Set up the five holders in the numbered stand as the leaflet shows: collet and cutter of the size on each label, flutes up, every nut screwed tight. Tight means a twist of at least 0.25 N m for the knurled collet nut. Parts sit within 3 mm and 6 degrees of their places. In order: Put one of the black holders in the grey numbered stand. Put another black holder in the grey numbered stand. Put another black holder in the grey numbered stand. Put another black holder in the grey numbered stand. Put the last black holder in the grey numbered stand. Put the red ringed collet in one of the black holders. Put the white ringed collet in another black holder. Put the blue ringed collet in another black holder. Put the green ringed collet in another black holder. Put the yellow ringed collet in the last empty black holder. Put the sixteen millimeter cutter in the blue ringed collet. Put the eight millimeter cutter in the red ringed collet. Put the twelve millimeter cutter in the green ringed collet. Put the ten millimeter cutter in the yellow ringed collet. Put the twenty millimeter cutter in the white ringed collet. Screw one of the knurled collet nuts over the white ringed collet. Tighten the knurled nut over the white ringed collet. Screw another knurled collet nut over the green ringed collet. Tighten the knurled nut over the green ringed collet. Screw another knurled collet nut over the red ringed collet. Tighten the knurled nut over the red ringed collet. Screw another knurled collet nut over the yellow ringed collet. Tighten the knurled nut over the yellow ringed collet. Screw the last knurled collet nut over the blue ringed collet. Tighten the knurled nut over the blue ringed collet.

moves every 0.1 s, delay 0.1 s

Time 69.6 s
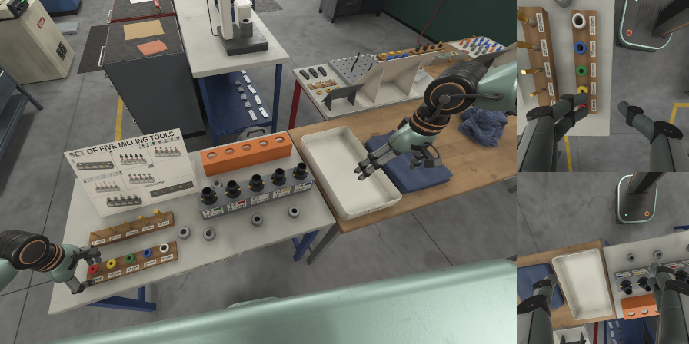C555 R584612332500600500401500484126t500425646i512574647m488574647e626516276 L378670281500600500527500404041t500530645i512472646m488472647e372583206

hold
hold
hold
hold
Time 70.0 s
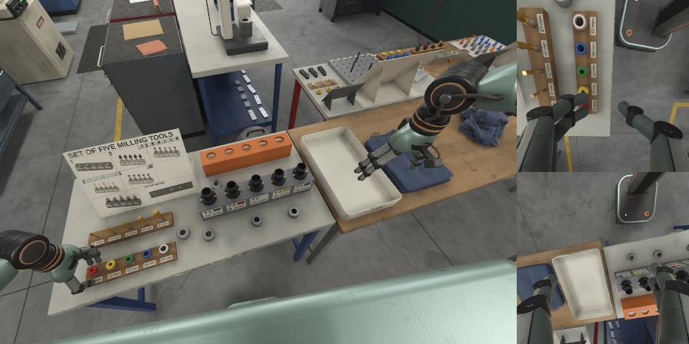C555 R584612332500600500401500484126t500425646i512574647m488574647e626516275 L378669280500600500527500404041t500530645i512472646m488472647e371583206

hold
L496504501500498500500
L490509502500496500500
L482517504500493500500
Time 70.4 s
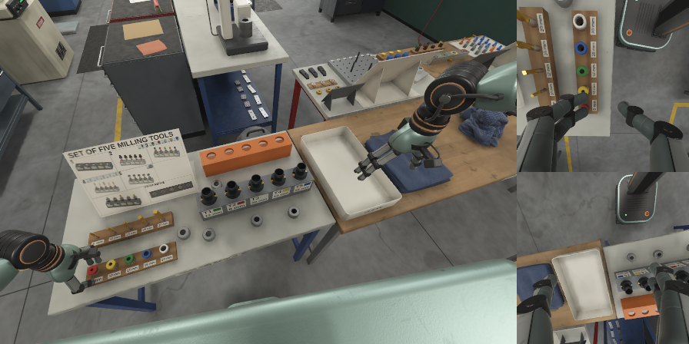C555 R584612332500600500401500484126t500425646i512574647m488574647e626516275 L377670281500600500527500404041t500530645i512472646m488472647e372584206

L475522506500490500500
L470527508500488501500
L468530509500487501500
L470529508500488501500
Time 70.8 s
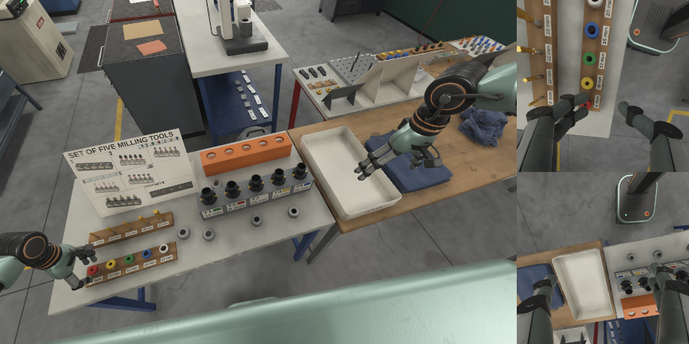C555 R584612332500600500401500484126t500425646i512574647m488574647e626516275 L366681284500600500542499409041t500530645i512472646m488472647e380599211

L472526508501489501500
L476522506501490501500
L480519505500491501500
L486517503500493501500
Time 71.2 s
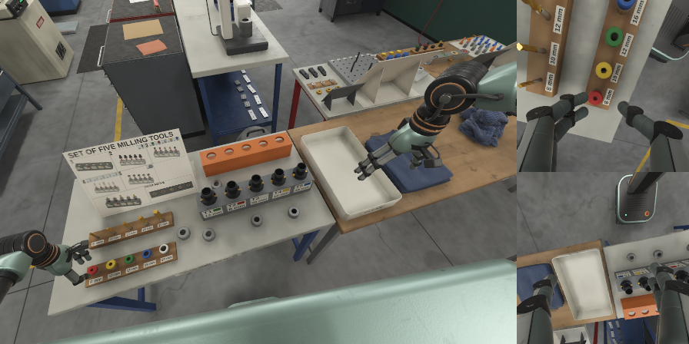C555 R584612332500600500401500484126t500425646i512574647m488574647e626516275 L356691287501600500555500416041t500530645i512472646m488472647e384605217

L493515502500495501500
L497511500500497501500
L499508499
hold
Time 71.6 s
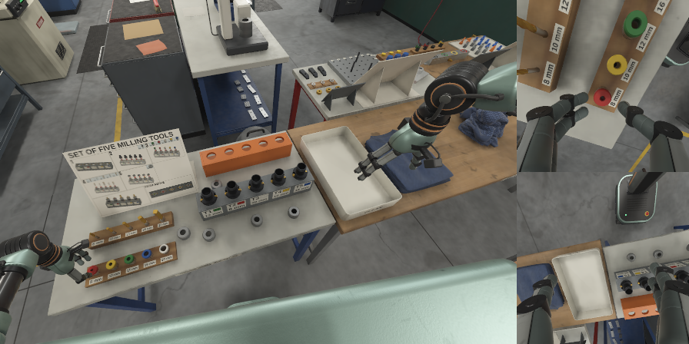C555 R584612332500600500401500484126t500425646i512574647m488574647e626516275 L352697288500600499561499421041t500530645i512472646m488472647e387609224

hold
L500499499
hold
L500500499
L500505498
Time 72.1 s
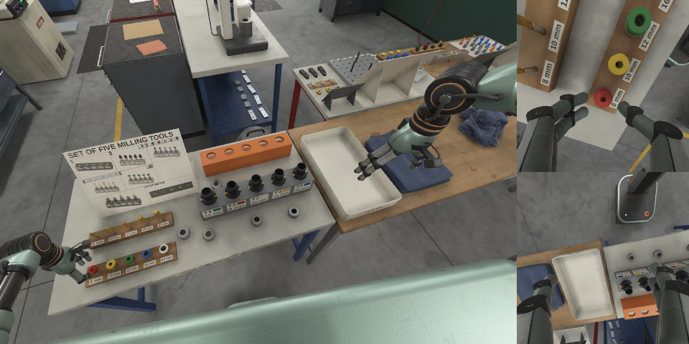C555 R584612332500600500401500484126t500425646i512574647m488574647e626516275 L352698288500600500561500421041t500530645i512472646m488472647e388609224

L500510497
L500512497501500500500
L500512499t500497500i500504500m500504500
L500510499t500490500i500505500m500505500
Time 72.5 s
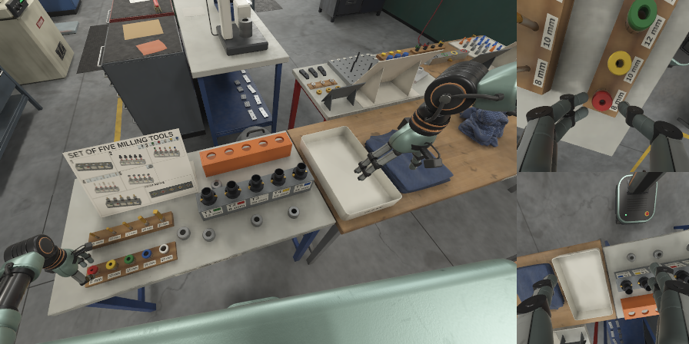C555 R584612332500600500401500484126t500425646i512574647m488574647e626516275 L352703287500600500561500421041t500530645i512472646m488472647e389610225

L500507499m500505500
L500503499500500500500t500496500i500505500m500505500
Lt500501500i500505500m500505500
Lt500496499i500503499m500503499
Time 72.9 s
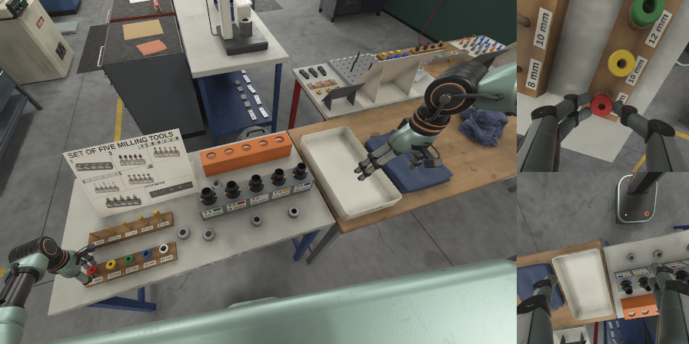C555 R584612332500600500401500484126t500425646i512574647m488574647e626516275 L352705288500600500561500421027t500522645i512477646m488478647e390611227

Lt500485495i500509497m500509497
L500497499t500476490i500515494m500515494
L500490499t500477490i500516494m500516494
L501481500t500479491
L504472502500501500500t500481493i500515495m500515495
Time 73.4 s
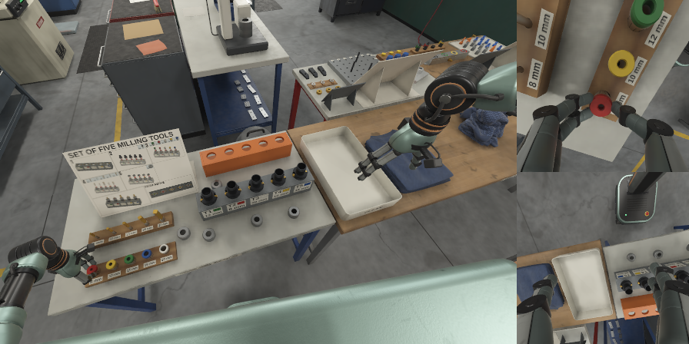C555 R584612332500600500401500484126t500425646i512574647m488574647e626516275 L352704288500600500561500421022t500519644i512479646m488480646e390611227

L508466507t500482493
L516470514500502500500t500483493i500514495m500514495
L525476523500503500500t500484494i500513496m500513496
L533480531500503499500t500485494i500512496m500512496
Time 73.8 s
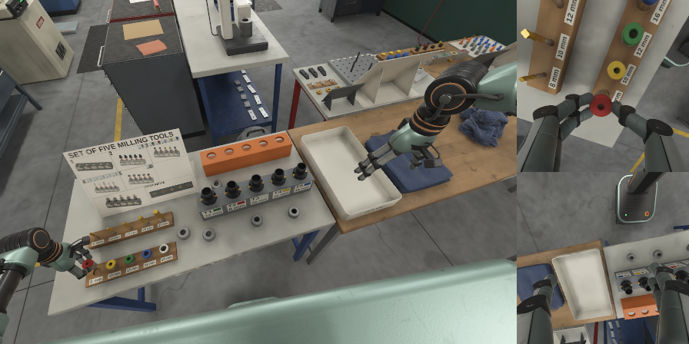C555 R584612332500600500401500484126t500425646i512574647m488574647e626516275 L355692291500600500560500420023t500519645i512479646m488480646e387608222

L537480536500503499500
L537481535500504500500t500486495
L535482532500504500500i500511497m500511497
L531483529500503500500
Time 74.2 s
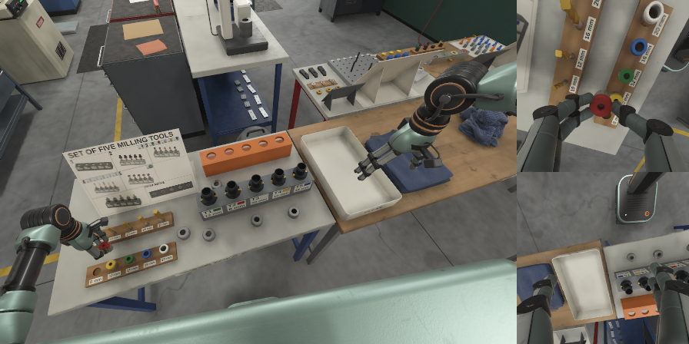C555 R584612332500600500401500484126t500425646i512574647m488574647e626516275 L369685305500600500556500417023t500519645i512479646m488480646e393613229

L526485524500502500500t500486495
L521488519500502500500
L517491515t500488496i500511497m500510497
L512493510500501500500i500510497
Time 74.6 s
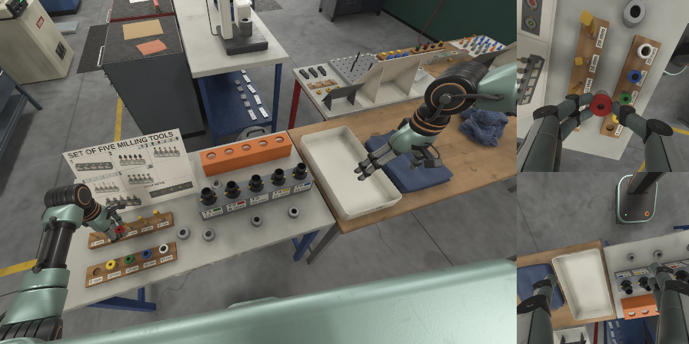C555 R584612332500600500401500484126t500425646i512574647m488574647e626516275 L380679316500600500553500415023t500519645i512479646m488479646e401617238

L508495507
L503497502t500489496i500509497m500509497
hold
Lm500508497
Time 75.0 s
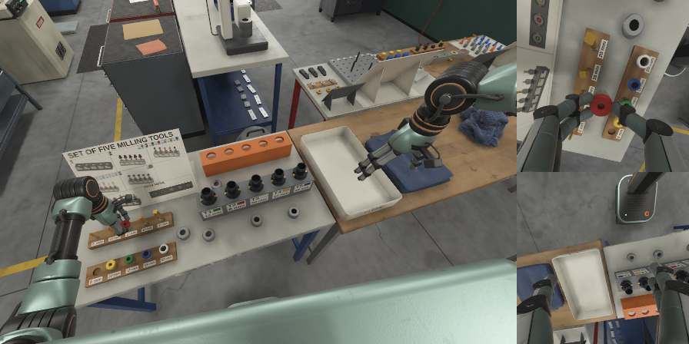C555 R584612332500600500401500484126t500425646i512574647m488574647e626516274 L384677319500600500552500414023t500520645i512479646m488479646e403618242

Lt500490496i500508497
B500499500
Lt500489496i500509497 B499492496
Lt500488495i500510497m500509497 B497478489
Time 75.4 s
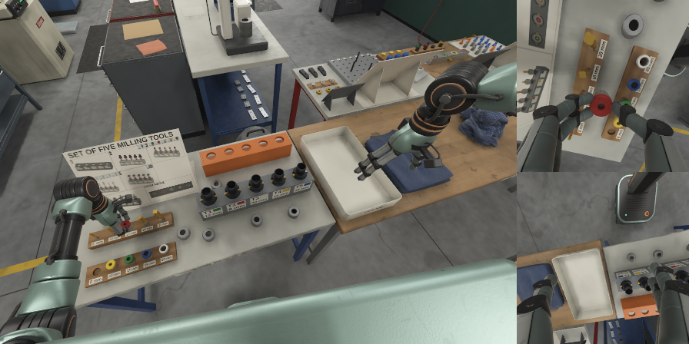C555 R584612332500600500401500484126t500425646i512574647m488574647e626516275 L384678319500600500552500414023t500520645i512479646m488480646e404618242

Lt500486495m500510497 B495462481
Li500511497 B493450476
Lm500511497 B492443473
B491442472
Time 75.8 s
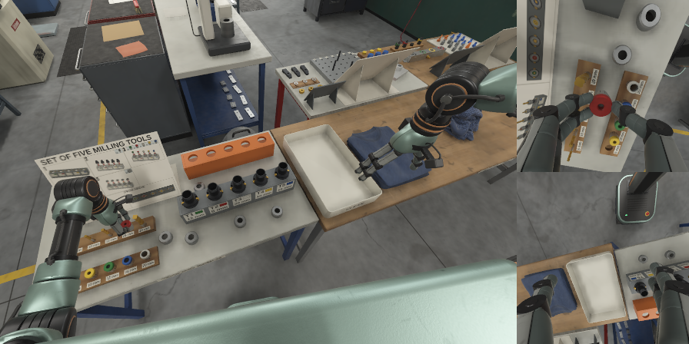C555 R585612332500600500401500484126t500425646i512574647m488574647e625517275 L386678319501600500552500414023t500519645i512479646m488479646e403618240

L500498499t500487495 B492447474
B493458479
B496473486
Lt500488496i500510497m500510497 B498489494
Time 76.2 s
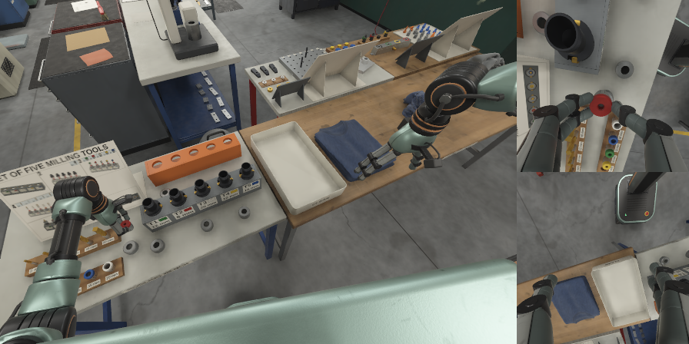C555 R582612331499600500401499484126t500425646i512574647m488574647e621516275 L382677319499600500552500414023t500519645i512479646m488480646e398618241

Lm500509497
Lt500489496
Li500509497
hold
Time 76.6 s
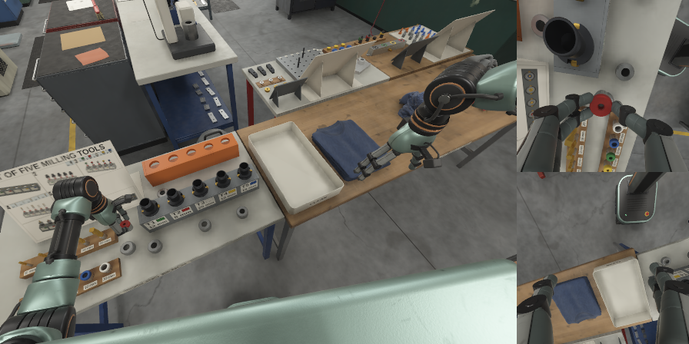C555 R584611332500600500401500484126t500425646i512574647m488574647e627515275 L384678319500600500552500414023t500520645i512479646m488479646e405618242

hold
hold
hold
hold
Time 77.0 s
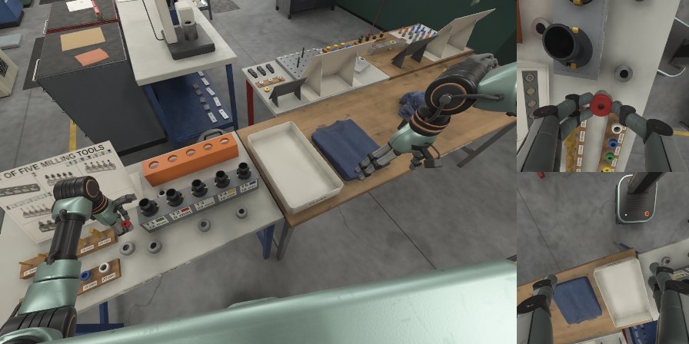C555 R584612332500600500401500484126t500425646i512574647m488574647e625517274 L384677319500600500552500414023t500520645i512479646m488480646e403618242

hold
hold
L509496501
L519492504
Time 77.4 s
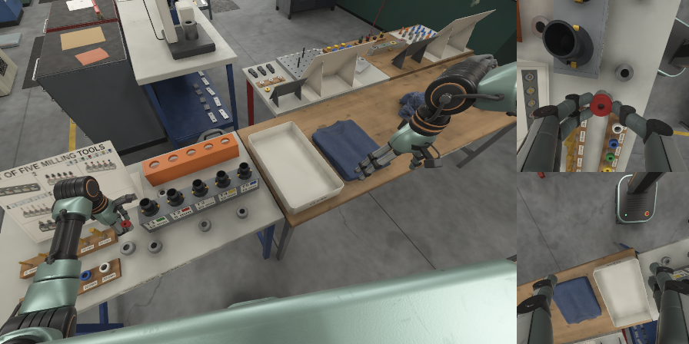C555 R584612332500600500401500484126t500425646i512574647m488574647e626516274 L384678319500600500552500414023t500520645i512479646m488479646e404618242

L530488510
L538484517
L541482527
L539481534
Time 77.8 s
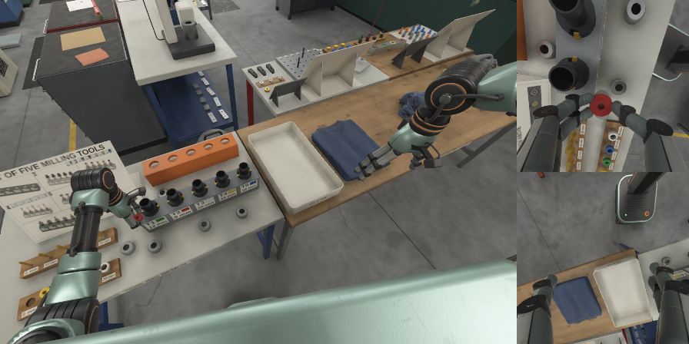C555 R584612332500600500401500484126t500425646i512574647m488574647e626516275 L399672327500600500552500414023t500520645i512479646m488480646e415621249

L534481539
L527483538
L521484534
L518487529
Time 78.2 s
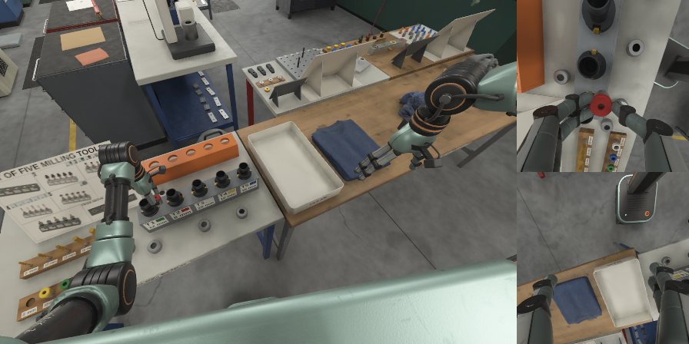C555 R584612332500600500401500484126t500425646i512574647m488574647e626516274 L410666341500600500552500414023t500520645i512479646m488480646e424619261

L514492523
L510498518
L506503510
L502505503
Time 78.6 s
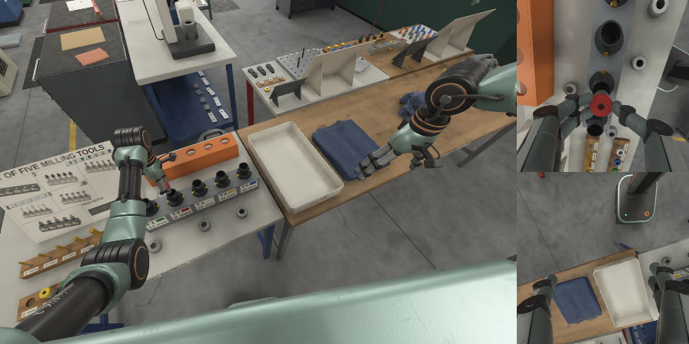C555 R584612331500600500401500484126t500425646i512574647m488574647e626517274 L416664350500600500552500414023t500520645i512479646m488480646e429614272

L500503500
hold
L499499498
hold
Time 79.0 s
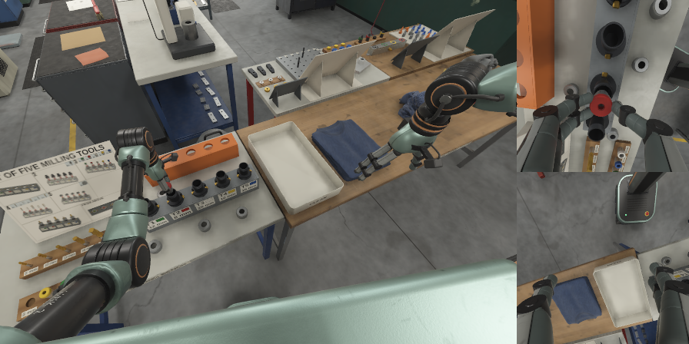C555 R584612331500600500401500484126t500425646i512574647m488574647e626517274 L416665351500600500552500414023t500520645i512479646m488480646e430613273

hold
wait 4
L500504498
L501509497
L501514497
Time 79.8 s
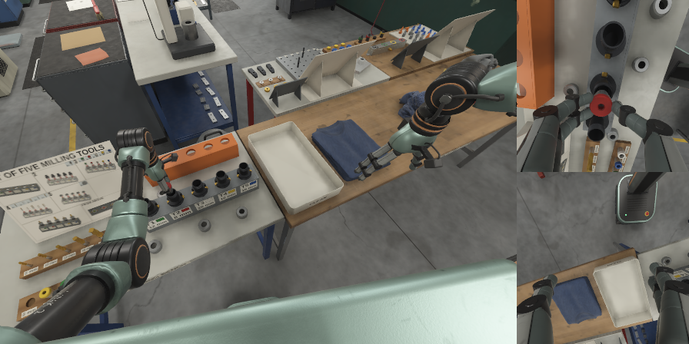C555 R584612331500600500401500484126t500425646i512574647m488574647e626517274 L416666351500600500552500414023t500520645i512479646m488480646e430614272

L500515498501500500500
L500513498
L500509499
L500506499
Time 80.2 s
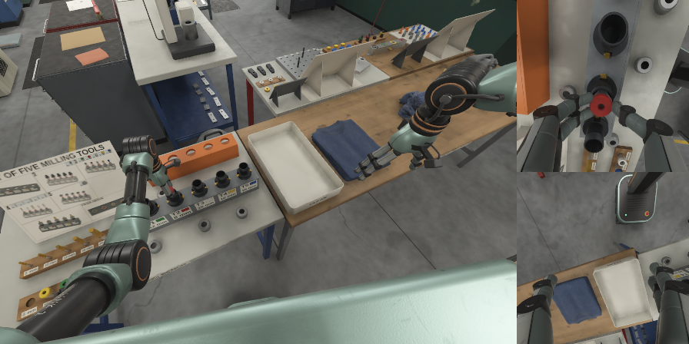C555 R584612331500600500401500484126t500425646i512574647m488574647e626517274 L417673350500600500552500414023t500520645i512479646m488480646e430614271

L500505499t500492497i500507498m500506498
Lt500497499i500502499m500502499
Lt500501500i500499500m500499500
Lt500502500i500498500m500498500
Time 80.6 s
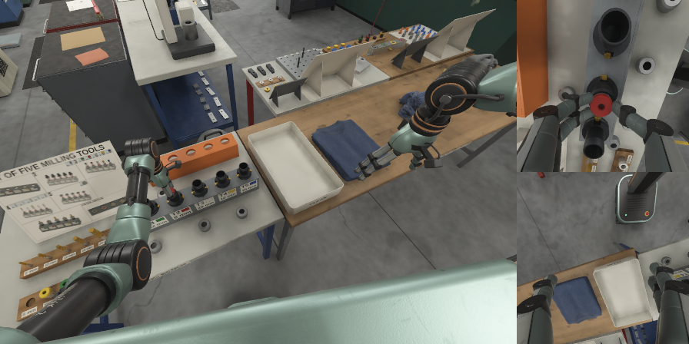C555 R584612332500600500401500484126t500425646i512574647m488574647e626517274 L417675351500600501552501414024t500520645i512479646m488479646e431614272

Lt500503500i500497500m500497500
Lt500504500i500496500m500496500
Lt500507500i500494500m500494500
Li500496500m500496500
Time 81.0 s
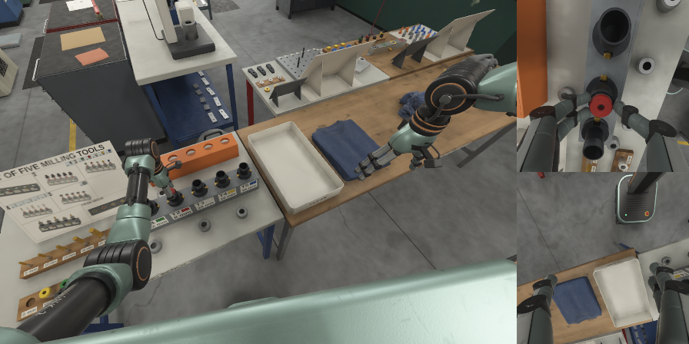C555 R584612332500600500401500484126t500425646i512574647m488574647e626517274 L417675351500600500552500414032t500524645i512474646m488475646e431614272

Li500498500
Lt500502500
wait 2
L499498499
hold
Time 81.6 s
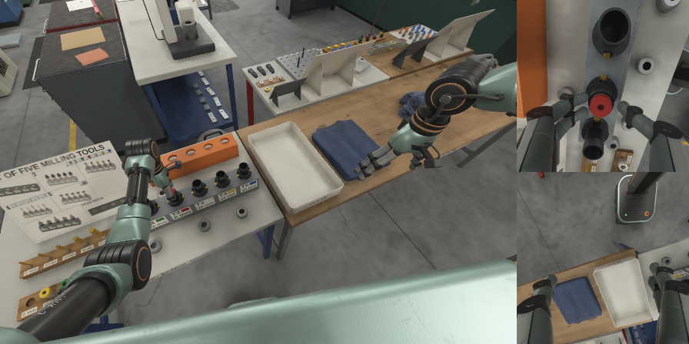C555 R584612332500600500401500484126t500425646i512574647m488574647e626517274 L417675351500600500552500414041t500530645i512472646m488472646e431614272

hold
hold
L499491498
L498481498
L496471495
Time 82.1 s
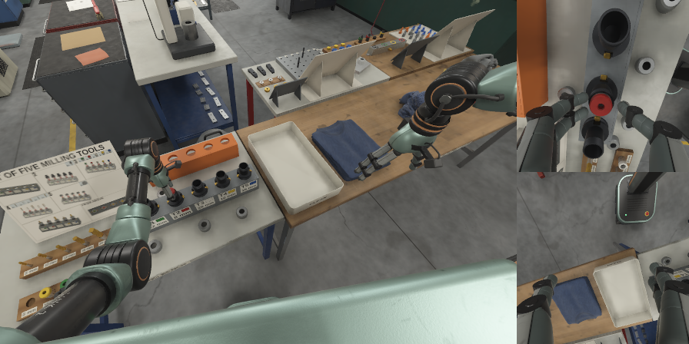C555 R584612332500600500401500484126t500425646i512574647m488574647e626517274 L417672351500600501552500414041t500530645i512472646m488472646e430615271

L491468489500499500500
L483478480
L474493471499499500500
L468507465499499500500
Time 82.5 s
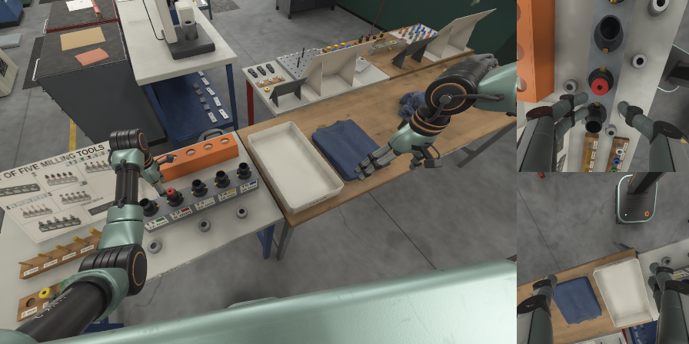C555 R584612331500600500401500484126t500425646i512574647m488574647e626517274 L413663347500600501553501415041t500530645i512472646m488472646e427616268

L465515462
L464519461500499499500
L463519460500498499500
L464519460
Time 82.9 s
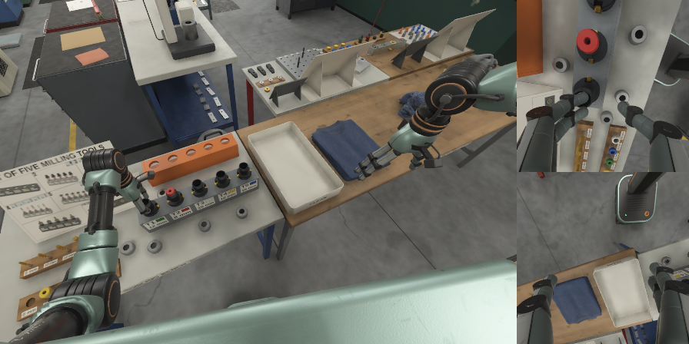C555 R584612332500600500401500484126t500425646i512574647m488574647e626517274 L398669330500600500554500416041t500530645i512472646m488472646e412620250

L464520459500499500500
L464520460500499500500
L464519460500498500500
L463520459
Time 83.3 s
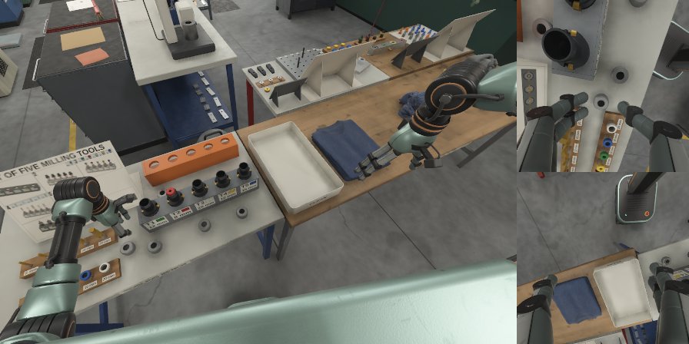C555 R584612332500600500401500484126t500425646i512574647m488574647e626516275 L383677313500600500556500417041t500530645i512472646m488472646e399617234

L465519461500499500500
L467518463500499500500
L469518466
L475519472500499500500
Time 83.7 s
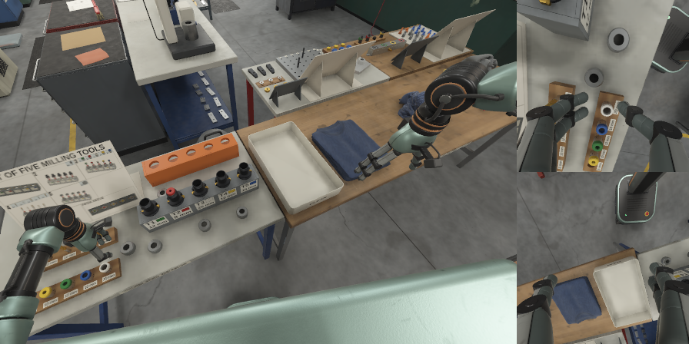C555 R584612332500600500401500484126t500425646i512574647m488574647e626516275 L370685300500600500557500418041t500530645i512472646m488472646e391612224

L482521478
L489521486
L494520492500499501500
L498515497
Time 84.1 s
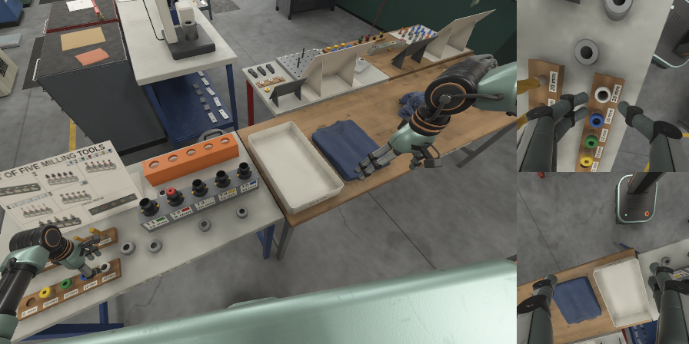C555 R584612332500600500401500484126t500425646i512574647m488574647e626516275 L362694291501600500558499418041t500530645i512472646m488472646e389610220

L500510498
hold
L500500499
hold
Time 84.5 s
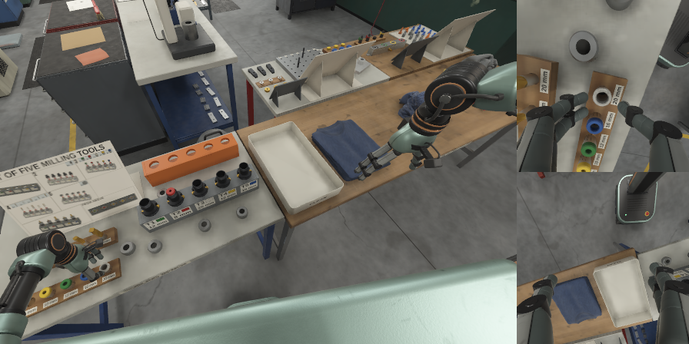C555 R584612332500600500401500484126t500425646i512574647m488574647e626516275 L361698290500600500558500419041t500530645i512472646m488472646e391611221

hold
L500505500
L501510500
L502513500
L501513500t500496500i500504500m500504500
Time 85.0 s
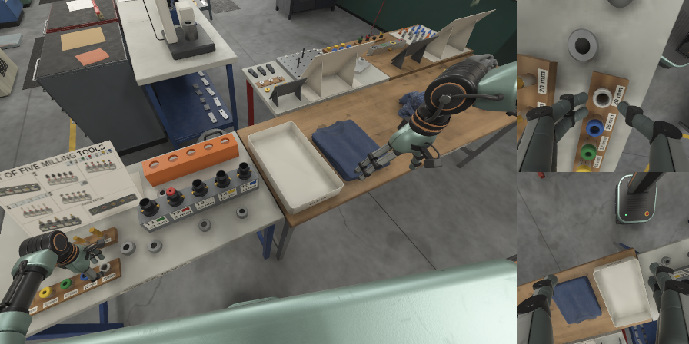C555 R584612332500600500401500484126t500425646i512574647m488574647e626516275 L361701290500600500558500419041t500530645i512472646m488472646e392612223

L500510499t500495500i500505500
L500506499501500499500m500504500
Lt500495500i500505500m500504500
L500500499500500500500t500496500i500505500m500504500
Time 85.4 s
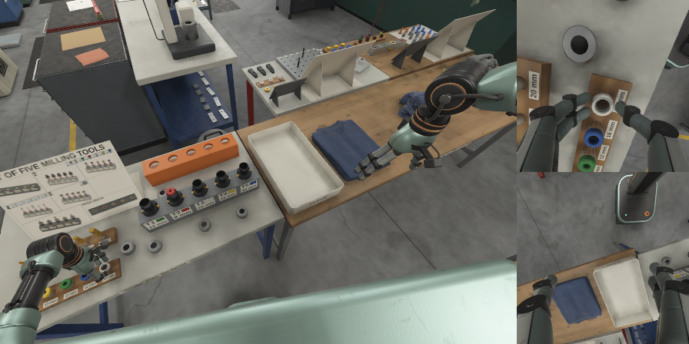C555 R584612332500600500401500484126t500425646i512574647m488574647e626516275 L361705290500600500558500419033t500525645i512476646m488475646e394614225

Lt500496500m500504500
Lt500497499m500502499
Lt500490497i500507498m500507498
Lt500484494i500512496m500511497
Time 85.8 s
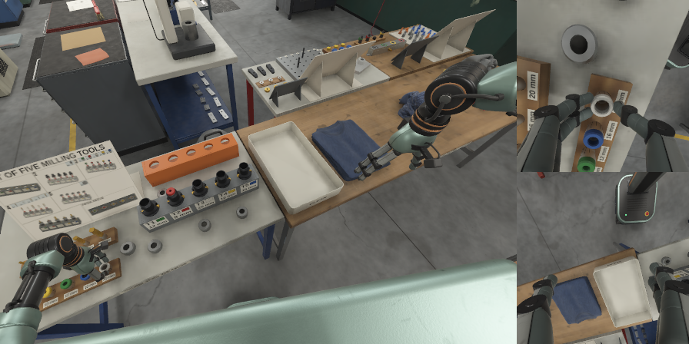C555 R584612332500600500401500484126t500425646i512574647m488574647e626516275 L361705290500600500558500419026t500522645i512479647m488479646e394614225

L501495499m500510497
L501487499i500512496m500511497
L502478500t500487495m500510497
L505470503t500488496i500511497
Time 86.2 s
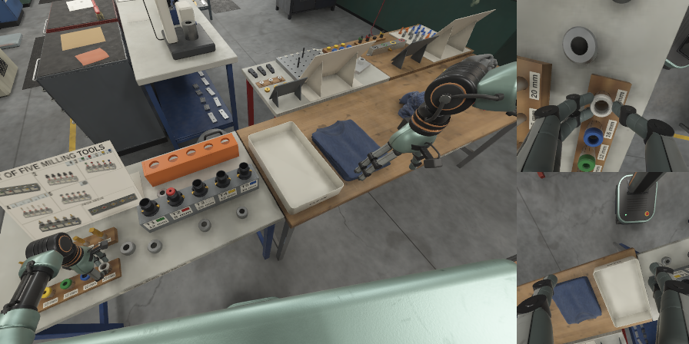C555 R584612332500600500401500484126t500425646i512574647m488574647e626516275 L362703290500600500558500419023t500520645i512480646m488480646e393613224

L511469507t500487495i500512496
L520475514t500485495m500511497
L530481521i500513496
L538484527
